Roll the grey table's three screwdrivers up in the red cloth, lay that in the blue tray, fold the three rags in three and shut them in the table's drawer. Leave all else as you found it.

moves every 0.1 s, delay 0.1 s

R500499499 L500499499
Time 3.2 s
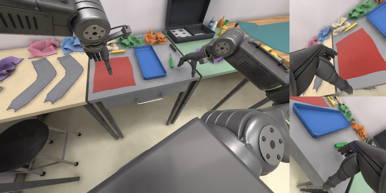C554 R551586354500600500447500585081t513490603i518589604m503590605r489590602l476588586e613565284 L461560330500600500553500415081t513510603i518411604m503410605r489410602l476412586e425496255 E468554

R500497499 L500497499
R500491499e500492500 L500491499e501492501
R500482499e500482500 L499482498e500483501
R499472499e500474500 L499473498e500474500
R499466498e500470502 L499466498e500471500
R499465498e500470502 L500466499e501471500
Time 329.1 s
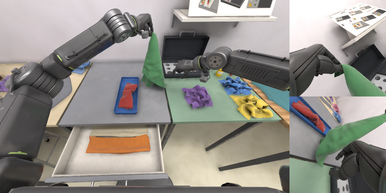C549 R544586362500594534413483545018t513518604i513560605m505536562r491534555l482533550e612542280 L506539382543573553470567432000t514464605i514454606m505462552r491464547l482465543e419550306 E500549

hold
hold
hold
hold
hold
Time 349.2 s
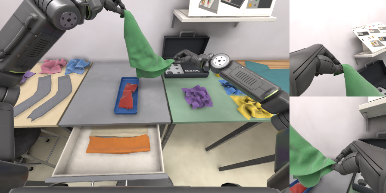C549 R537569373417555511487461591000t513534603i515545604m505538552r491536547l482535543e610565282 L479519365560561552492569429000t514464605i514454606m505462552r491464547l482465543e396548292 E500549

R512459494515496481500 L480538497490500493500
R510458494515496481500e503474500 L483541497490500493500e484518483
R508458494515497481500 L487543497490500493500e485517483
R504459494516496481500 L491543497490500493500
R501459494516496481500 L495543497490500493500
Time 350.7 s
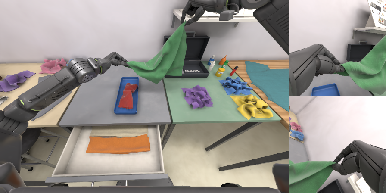C549 R536526368472582550434446552000t513534603i515545604m505538552r491536547l482535543e607539286 L476569362579555527507536407000t514464606i514454606m505462552r491464547l482465543e389573280 E500549

R482480494514497483500e488483507 L517528498491500494500
R480482494513497484500e487485508 L519527498492500494500
R479483494513497484500 L520524498492500494500
R479485494512497485500 L521522498493500494500
R479486494512497485500 L522520498493500494500
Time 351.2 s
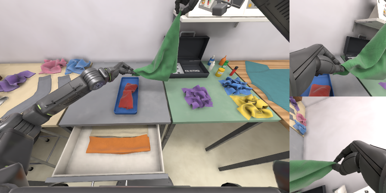C549 R529518367488576564420454539000t512534603i515545604m505538552r491536547l482535543e603532288 L484580362583551521509524403000t514464606i514454606m505462552r491464547l482465543e393580282 E500549

R479488494511497486500 L523519498493500495500
R480490494511497487500 L522517498493500495500
R485493496508498491500 L515511498
L508506499
R497498498 Le501498502
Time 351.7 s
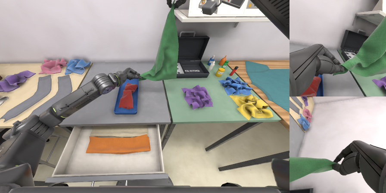C549 R522514366498567574412464530000t512534603i515545604m505538552r491536547l482535543e598527291 L492587362587547516511514402000t514464606i514454606m505462552r491464547l482465543e400587284 E500549

hold
L500499499500500500500
hold
hold
hold
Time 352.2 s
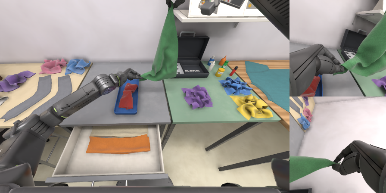C549 R521514366498567574411465530000t512534603i515545604m505538552r491536547l482535543e598527291 L492588362587547516511514402000t514464606i514454606m505462552r491464547l482465543e400587284 E500549

hold
hold
hold
hold
hold
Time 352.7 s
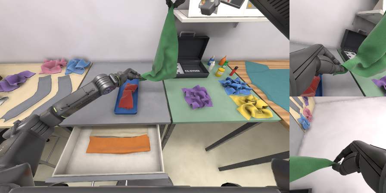C549 R521514366498567574411465530000t512534603i515545604m505538552r491536547l482535543e598527291 L492588362587547516511514402000t514464606i514454606m505462552r491464547l482465543e400587284 E500549

hold
hold
hold
hold
hold
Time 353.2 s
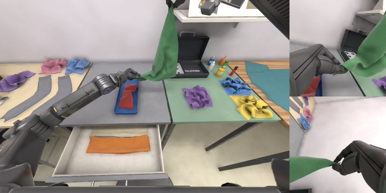C549 R521514366498567574411465530000t512534603i515545604m505538552r491536547l482535543e598527291 L492588362587547516511514402000t514464606i514454606m505462552r491464547l482465543e400587284 E500549

hold
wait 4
Lt500483494i503518493m500500501
Lt499491497i502510496m500501504r500501503l501501503
Lt498501499i500501499m500503507r500503505l501503504
Lt498505499i499498499m500501506r500501504l500501504
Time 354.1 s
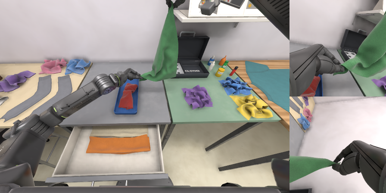C549 R521514366498567574411465530000t512534603i515545604m505538552r491536547l482535543e598527291 L492588362587547516511514402000t515465606i514454606m505462553r492464548l482465543e400587284 E500549

Lt498506499m500500505l500501502
Lt498505498m500500502r500500502l500500501
Lt499502500m500500502l500500501
Lm500500502r500500502l500500501
Lt500502500i499497500r500500502l500500501
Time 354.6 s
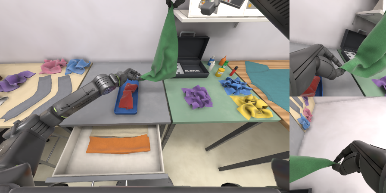C549 R521514366498567574411465530000t512534603i515545604m505538552r491536547l482535543e598527291 L492588362587547516511514402000t512470604i513452605m505464561r492466553l482467548e400587284 E500549

L499499499i500497500l500500501
Ll500500501
Li500499500r500500501l501500501
L499499499t500503500i499497500
Ll501500501
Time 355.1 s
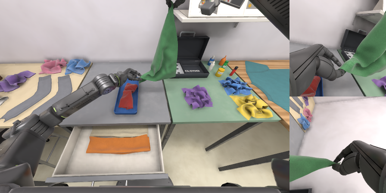C549 R521514366498567574411465530000t512534603i515545604m505538552r491536547l482535543e598527291 L492587362587547516511514402003t512472604i513450605m506464562r492466555l482467549e400586284 E500549

L497499499t500505500i499495500
L496499498
L492499497t501504500i500495500
L488499495i500497500
L483498494t500503500i500496500
